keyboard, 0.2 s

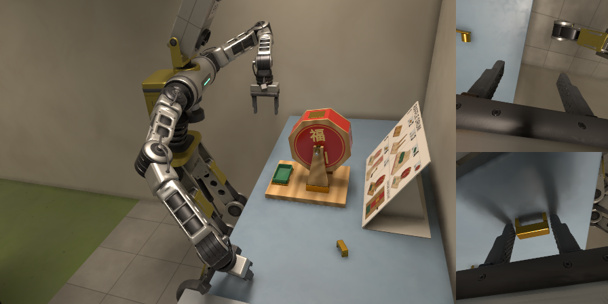R -49 789 715, 25 87 43, -86 0 51, 52. L 96 610 1409, -2 100 1, -94 -2 34, 78. Base. Camera 808, -5 49 87, 99 11 0

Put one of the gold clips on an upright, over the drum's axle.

R> x19
